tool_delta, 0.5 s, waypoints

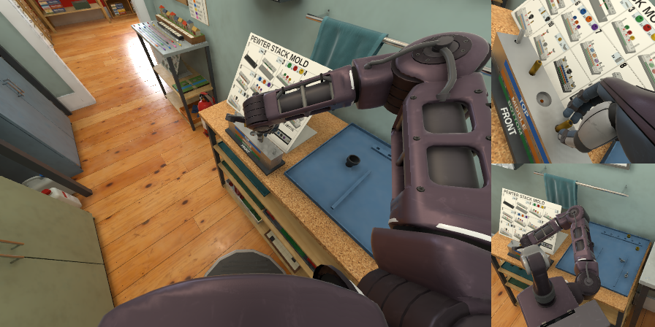R 57 405 396, 0 100 3, 40 -3 92, 15, tips 13 25 104, 20 53 105, 6 53 105, -8 33 56, -18 32 50. Base. Camera 507, 0 82 57, 100 0 0

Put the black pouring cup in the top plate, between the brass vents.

R427521458500500500534t500483500i500517500m500517500r500500500l500500499 B500500500
